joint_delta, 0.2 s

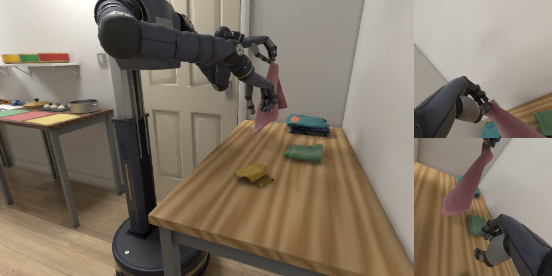R joints 65 48 -83 110 59 -43 18, 517 -87 1007, 7 8 -99, 64 76 11, 28, tips 15 26 124, 21 69 125, 4 68 125, -13 69 121, -27 71 109. L joints 29 21 -39 137 -20 -98 45, 516 141 1167, 57 10 -82, -80 -15 -58, 1, tips 17 -42 123, 21 -59 125, 4 -56 125, -12 -52 121, -27 -54 109. Torso joints 818. Base. Camera 650 -878 1172, -36 87 -32, 93 38 -2

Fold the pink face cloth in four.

R500500500500500500500499t500500500i499500500m500500500r500501500l500500500 L500500500500500500500499t499492497i499508497m500502499r500499500l500500500 B500500500
